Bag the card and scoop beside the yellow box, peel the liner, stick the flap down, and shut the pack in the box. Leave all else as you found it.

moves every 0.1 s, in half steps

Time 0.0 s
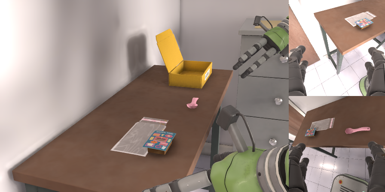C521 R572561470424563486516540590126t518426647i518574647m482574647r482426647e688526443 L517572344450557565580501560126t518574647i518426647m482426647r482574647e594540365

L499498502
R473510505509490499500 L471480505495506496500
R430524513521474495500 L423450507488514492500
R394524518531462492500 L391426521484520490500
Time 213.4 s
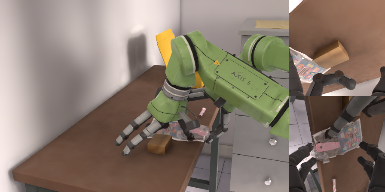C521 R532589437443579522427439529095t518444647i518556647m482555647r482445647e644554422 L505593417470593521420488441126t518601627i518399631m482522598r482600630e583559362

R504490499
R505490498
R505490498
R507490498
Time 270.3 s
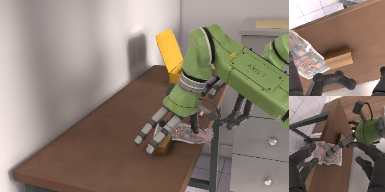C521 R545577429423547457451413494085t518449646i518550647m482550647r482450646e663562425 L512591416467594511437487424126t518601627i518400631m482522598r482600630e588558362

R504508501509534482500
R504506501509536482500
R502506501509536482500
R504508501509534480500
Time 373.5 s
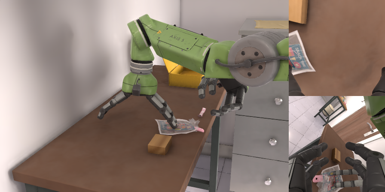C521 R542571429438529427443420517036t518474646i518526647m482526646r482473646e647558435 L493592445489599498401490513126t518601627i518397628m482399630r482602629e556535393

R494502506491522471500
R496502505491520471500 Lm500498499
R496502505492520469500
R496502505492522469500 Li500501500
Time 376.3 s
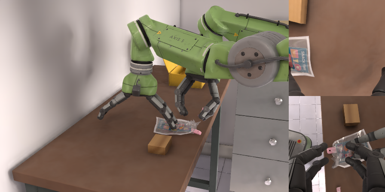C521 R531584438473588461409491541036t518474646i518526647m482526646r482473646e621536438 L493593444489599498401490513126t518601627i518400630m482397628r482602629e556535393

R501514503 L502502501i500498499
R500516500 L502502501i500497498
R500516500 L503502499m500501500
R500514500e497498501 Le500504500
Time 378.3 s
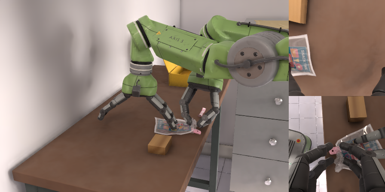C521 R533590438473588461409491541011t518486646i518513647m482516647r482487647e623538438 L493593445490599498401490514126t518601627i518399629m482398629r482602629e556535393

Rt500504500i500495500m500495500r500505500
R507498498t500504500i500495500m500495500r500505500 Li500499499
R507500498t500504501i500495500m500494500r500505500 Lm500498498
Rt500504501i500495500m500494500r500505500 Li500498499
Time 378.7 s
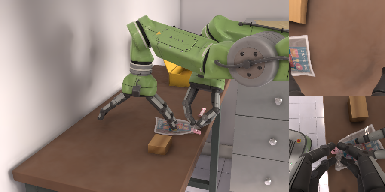C521 R534590438473588461409491541002t518490646i518508647m482513647r482492647e624539437 L493593445490599498401490514126t518601627i518399629m482398629r482602629e556535393

Rt500505500i500495500m500493499r500505500
Rt500506500i500494500m500493499r500505500 Li500499499
Rt500506499i500494499m500493499r500506499
Rt500507499m500492499r500506499
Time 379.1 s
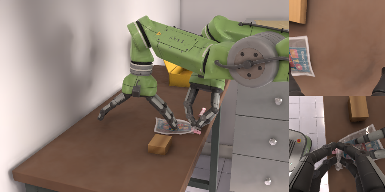C521 R534590438473588461409491541000t518494648i518506648m482510649r482494648e624539437 L493593445490599498401490514126t518601627i518397628m482398629r482602629e556536393

Rt500505498i500493497m500493497r500506498 Li500501501
Rt500513494i500481491m500481491r500518491 Lm500497498
Rt500523487i500467480m500468481r500531481
Rt500530480i500457468m500457470r500541469 Li500502501
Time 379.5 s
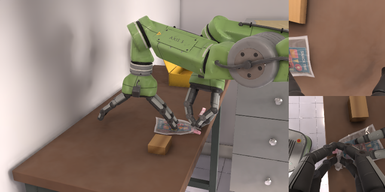C521 R534590438473588461409491541000t519495648i518505648m482510648r482494648e624539437 L493593444490599498401490513126t518601627i518396627m482395627r482602629e556536393

Rm500458470 Lm500502501
R503498499 Li500502501m500503502
hold
Rm500457470
Rt500529481
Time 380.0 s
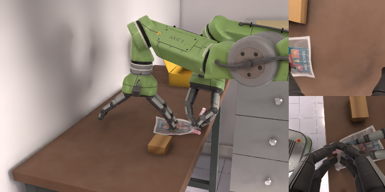C521 R534590438473588461409491541000t519496647i518505648m482510648r482494648e624539437 L493593445490599498401490513126t518601627i518399629m482398629r482602629e556535393

Rr500541469 Li500499499
hold
hold
Li500498499
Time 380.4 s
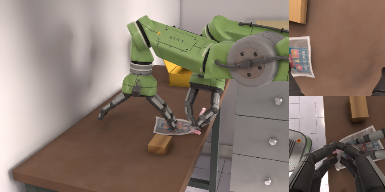C521 R534590438473588461409491541000t519496647i518505648m482510648r482494648e624539437 L493593445490599498401490513126t518601627i518399629m482398629r482602629e556535393

Li500498498
hold
hold
R505498498
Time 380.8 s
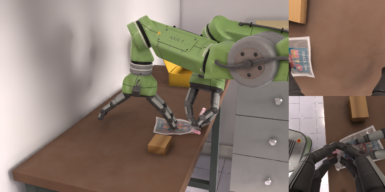C521 R534590438473588461409491541000t519496647i518505648m482510648r482494648e624539437 L493593445490599498401490513126t518601627i518398629m482398629r482602629e556536393

R510498495 Li500499499
R515498495
R515498495
R515498495
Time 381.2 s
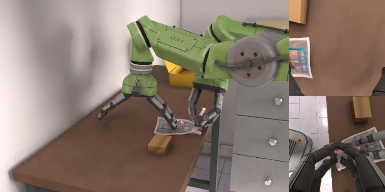C521 R536590437473588461409490541000t519496647i518505648m482510648r482494648e626540436 L493593445490599498401490513126t518601627i518397628m482398629r482602629e556535393

R513496494
R515498495
R514498496
R514498496
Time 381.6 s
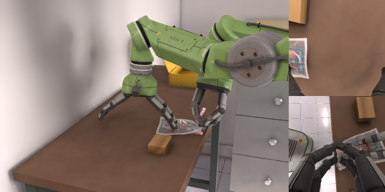C521 R539589436473588461409490541000t519496647i518505648m482510648r482494648e629540436 L493593444490599498401490513126t518601627i518397628m482398629r482602629e556535393

R513496494
R510498495
hold
hold
Li500501500
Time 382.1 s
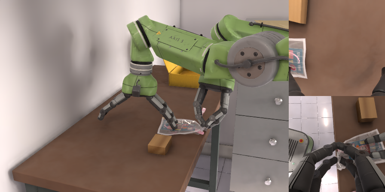C521 R540589435473588461409491541000t519496647i518505648m482510648r482494648e630541435 L493593445490599498401490514126t518601627i518397628m482397628r482602629e556535393

hold
hold
hold
hold
Li500498498
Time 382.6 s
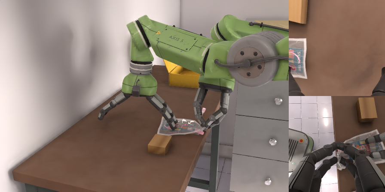C521 R540589435473588461409491541000t519496647i518505648m482510648r482494648e630541435 L493593444490599498401491514126t518601627i518399629m482398628r482602629e556535393

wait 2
Li500498498
Li500497498
hold
Li500498498
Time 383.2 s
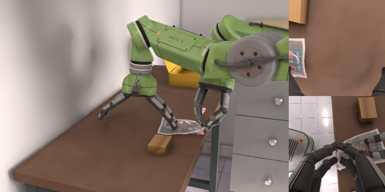C521 R540589435473588461409491541000t519496647i518505648m482510648r482494648e630541435 L493593444490599498401490514126t518601627i518396627m482397628r482602629e556535393

hold
Li500501500
hold
hold
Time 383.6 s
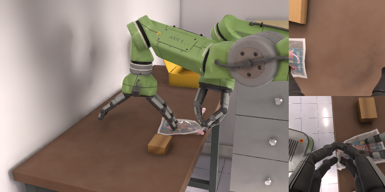C521 R540589435473588461409491541000t519496647i518505648m482510648r482494648e630541435 L493593444490599498401490514126t518601627i518398629m482398629r482602629e556535393

Li500499499
hold
hold
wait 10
Rt500522486i500466476m500465477r500533477 L502498501
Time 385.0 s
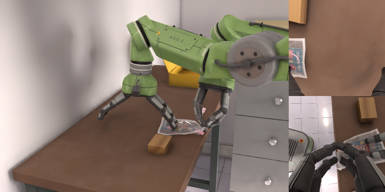C521 R540589435473588461409491541000t519496647i518505648m482510648r482494648e630541435 L493593444490599498401490514126t518601627i518398628m482398629r482602629e556535393

Rt500500496i500492492m500489492r500508492
R500500500t500481499i500519498m500514498r500481498 L503496499
Rt500475500i500526500m500522499r500474500
Rm500525500r500472501
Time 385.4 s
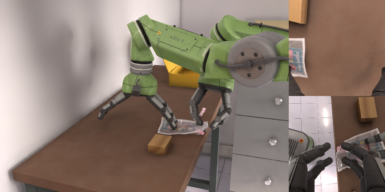C521 R540589435473588461409491541030t518475647i518522647m482523646r482477646e630541435 L493593444490599498401490514126t518601627i518398629m482398629r482602629e556536393

Ri500514501m500514501r500486501
R500498500m500504500
Rt500499500
Rr500501500
hold
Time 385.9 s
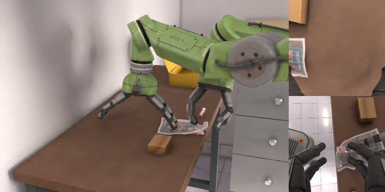C521 R539589435473588461409491541045t518469647i518531647m482532646r482469647e629540435 L493593444489599498401490514126t518601627i518398629m482398629r482602629e556536393

R502498501
R500498500 Lm500499499
R500498500
R500488500
R499478502
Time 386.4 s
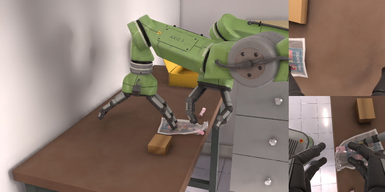C521 R539588436473588461409491541045t518469647i518531647m482532646r482469647e629540435 L493593444489599498401490514126t518601627i518398629m482398629r482602629e556536393

R497470501
R497470501
R497470501
R497472501 Lm500498499
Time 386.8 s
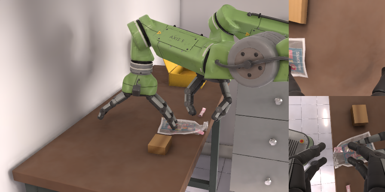C521 R538582436473588461409491541045t518469647i518531647m482532646r482469647e628537436 L493593444489599498401490514126t518601627i518398629m482398629r482602629e556536393

R500482500
hold
Lm500501501
Lm500502501
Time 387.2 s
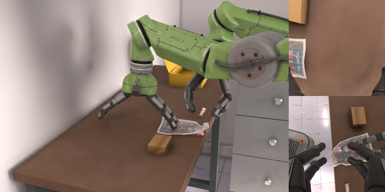C521 R538580436473588461409491541045t518469647i518531647m482532646r482469647e627536436 L493593445489599498401490514126t518601627i518398629m482396628r482602629e556536393

R503500499502500501500
R508502496514502507500 Lm500502501
R515504495529506514500
R520504492534508518500 L503498499
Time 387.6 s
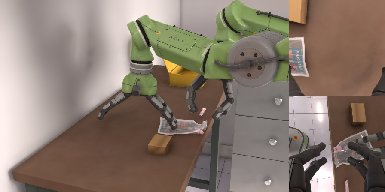C521 R539581436468590470411482542045t518469647i518531647m482531646r482469647e632539433 L493593445490599498401490514126t518601627i518398629m482398629r482602629e556536393

R522504493536508519500
R520506492536508519500
R519508494536506519500 Li500499500
R519506494536506519500 Lm500499499
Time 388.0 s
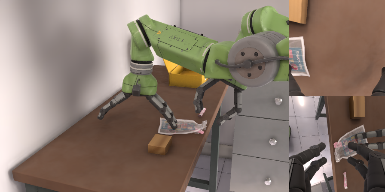C521 R543583435453588498418457538046t518469647i518531647m482531646r482469647e644547426 L493593445489599498401490513126t518601627i518396628m482399629r482602629e556535393

R519508494536508519500
R518508491536508519500 Li500502501
R517508493532508518500
R512502496521504512500
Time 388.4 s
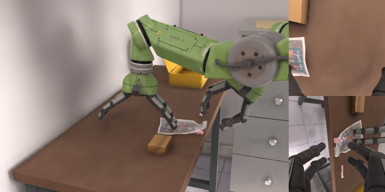C521 R546584434443580521426439530046t518469647i518531647m482531646r482469647e655553422 L493593444489599498401490513126t518601627i518398629m482399629r482602629e556535393

Lm500498499
Lm500498498
hold
Li500500499m500501500
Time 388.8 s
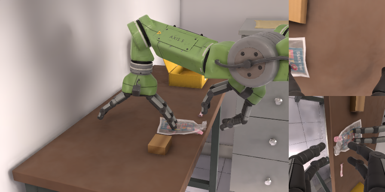C521 R546584435443579522427438529046t518469647i518531647m482531646r482469647e657554421 L493593445489599498401490514126t518601627i518398629m482398629r482602629e556535393

hold
hold
Li500497497m500497498
Li500495496
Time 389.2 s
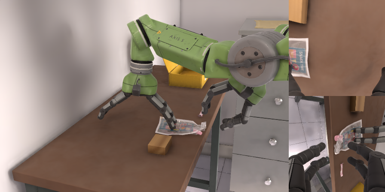C521 R546584435443579522427438529046t518469647i518531647m482531646r482469647e657554421 L493593445490599498401490513126t518601627i518401631m482398629r482602629e556535393

Lm500497498
Li500494495m500499499
hold
Li500496497m500501501
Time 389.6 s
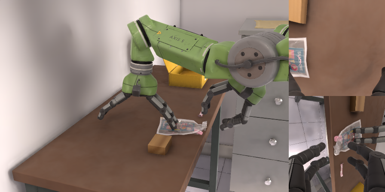C521 R546584435443579522427438529046t518469647i518531647m482531646r482469647e657554421 L493593445489599498401490513126t518601627i518398629m482397628r482602629e556535393

R503500499 Li500498499m500501501
Li500501500
Li500502502
Li500501501
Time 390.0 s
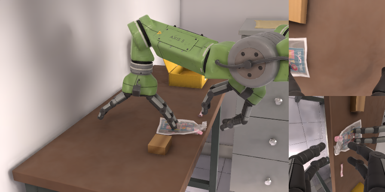C521 R546584434443579522427438529046t518469647i518531647m482531646r482469647e657554421 L493593445489599498401490513126t518601627i518397628m482397628r482602629e556536393

hold
hold
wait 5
Rt500505500i500495500m500495500r500505500 L504492501500502500500
L508486503500504500500
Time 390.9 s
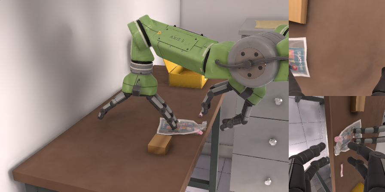C521 R546584434443579522427438529044t518470647i518530647m482531646r482470647e657554421 L493592445489599498402490514126t518601627i518397629m482397628r482602629e556535393

L516488503500506500500
Rt500507498i500490497m500491498r500509498 L524494504500508500500
Rt500500499i500499500m500499500r500501500 L528498504500510500500
Rt500499500 L528498504500512500500
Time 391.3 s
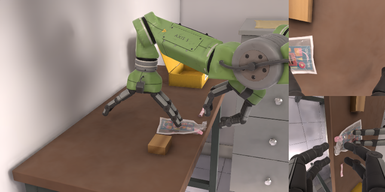C521 R546584434443579522427438529029t518477646i518522646m482523646r482477646e657554421 L497591446489599499402490519126t518601627i518397629m482397628r482602629e559537393

Rt500497501i500504501 L528502504500512500500
R500498500498500499500 L527502503500512500500
R492496499489498496500 L518506502
R483492500479496493500 L508508501
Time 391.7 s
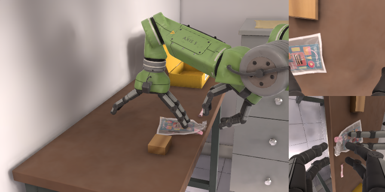C521 R545584434443580520426440530036t518474646i518526647m482526646r482475646e655553421 L502592446489599500404489527126t518601627i518397629m482397628r482602629e562540392

R477490500474496489500 L503512499
R477490500472496488500 L500512500
R477490498472494488500 L496508501
R477486500470494489500 L493506502i500502501
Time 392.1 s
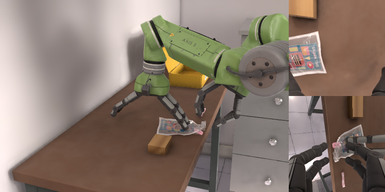C521 R541584434449586503420452537036t518474646i518526647m482526646r482474646e647549424 L501593447489599500404490527126t518601627i518395627m482397628r482602629e562540392

R472478501468498489500 L493504502i500503502m500501501
R470474500465500485500 L493506502m500502501
R468470499464500483500 L493506502
R466468499461500478500 L493508502
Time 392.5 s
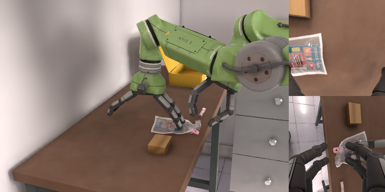C521 R537583434453587484417461539036t518474647i518526647m482526646r482474646e640546428 L498593448489599500404490526126t518601627i518398629m482399629r482602629e559538393

R467470497462502476500 L493508502
R472476496468502476500 L492508504m500499499
R482482498481502481500 Lm500498499
hold
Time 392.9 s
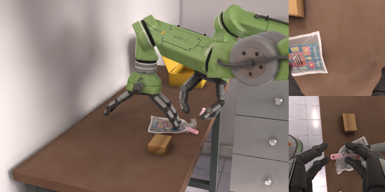C521 R532580433460585465413476543036t518474647i518526647m482526646r482474646e630540433 L496593449490599499404490527126t518601627i518398629m482399629r482602629e558536395

R495490496498504489500 Lm500498499
R497492497
hold
Rt500501500i500498500m500499500r500501500 Lm500501500
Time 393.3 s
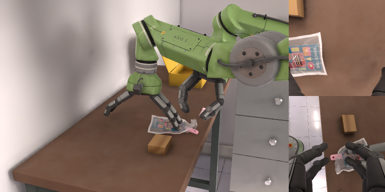C521 R532580433460584464413478544036t518474647i518526647m482526646r482474646e630539434 L496593449490599499404490527126t518601627i518398629m482396628r482602629e558536395

R496504499t500505500i500495500m500496500r500505500
R494516500 Li500499500
R492526499t500504500m500496500 Li500499499m500501500
R494526498t500505499i500491498m500492498r500508498
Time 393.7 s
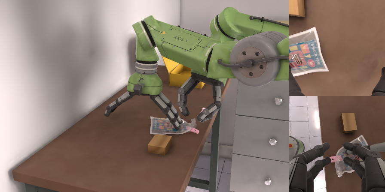C521 R530582433462585464413480545026t518479646i518521647m482522646r482479646e628539434 L497594449490600499404491527126t518601627i518397628m482398629r482602629e558536395

R498522499t500501500i500499500m500499500r500501500
R500516500
R501516498m500502501 Lm500498498
R500516500
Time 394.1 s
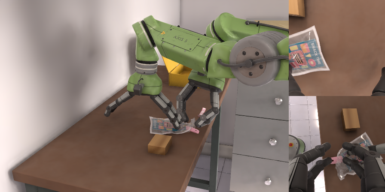C521 R530587433463586465413481545023t518480646i518520646m482520646r482480646e627540434 L497594449490600499404491527126t518601627i518398628m482400630r482602629e558536395

R500516500t500499500 Lm500497497
R500514500 Lm500496497
R500508500
Lm500496497
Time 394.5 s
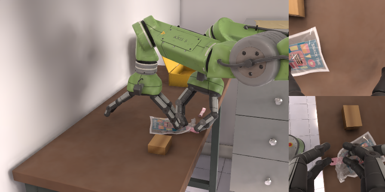C521 R529589433464586465413481545025t518479646i518520646m482520646r482480646e626541434 L497594449490600499404491527126t518601627i518398628m482397628r482602629e558536395

L503502499m500498498
R503502499
Rt500501500i500499500m500499500r500501500
Rt500505500i500495500m500496500r500504500 Lm500500499
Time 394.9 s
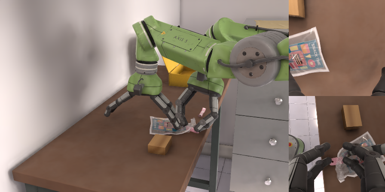C521 R529589433463586465413481545024t518480646i518520646m482520646r482480646e627541434 L497594448490600499404491527126t518601627i518398628m482397628r482602629e558536395

R505502498
Rt500505500i500495500r500504500 Lm500499499
R505502498t500505500i500495500m500495500r500504500
R505502498t500504500i500495500r500504500
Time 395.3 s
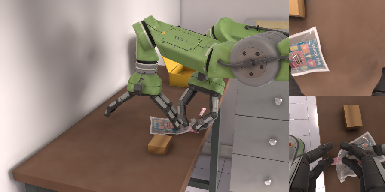C521 R530589433463586465413481545011t518487646i518513647m482518647r482485646e627541434 L497594448490600499404491527126t518601627i518398628m482398628r482602629e558536395

Rt500504500i500495500m500495500r500505500 Lm500498498
R505502498t500504500i500495500m500495500r500505500
R505502498t500504500i500495500m500494500r500505500
Rt500504500i500495500m500494500r500505500
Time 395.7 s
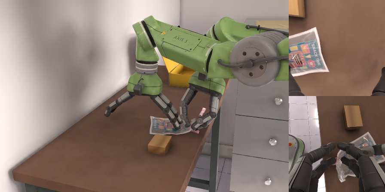C521 R530589433463586465413481545001t518491646i518508647m482516647r482490647e627541434 L497594448490600499404491527126t518601627i518398628m482397628r482602629e558536395

Rt500504500i500495500m500493499r500505500 Lm500499499
R505504498t500505500i500495500m500493499r500505500
Rt500505500i500494499m500493499r500505500
Rt500506499i500494499m500493499r500505500
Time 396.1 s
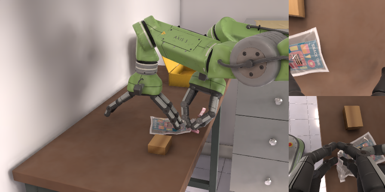C521 R530589433463586465413481545000t518494648i518506648m482512648r482496647e628541434 L497594448490600499404491527126t518601627i518398628m482397628r482602629e558536395

Rt500506499m500496499r500505499
Rt500509496i500486494m500488495r500510495
Rr500510495
Rt500509495i500485493m500487495 Lm500500499
Rt500509496
hold
Lm500498498
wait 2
Lm500497498
Lm500497498
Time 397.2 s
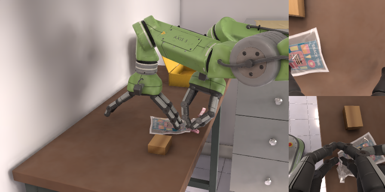C521 R530589433463586465413481545000t518495648i518506648m482512647r482497647e628541434 L497594448490600499404491527126t518601627i518398628m482396627r482602629e558536395

Lm500498498
hold
hold
Lm500500499
hold
Lm500499499
hold
hold
Lm500498498
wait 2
R504500499
R505498498
R506494496m500487495r500510495
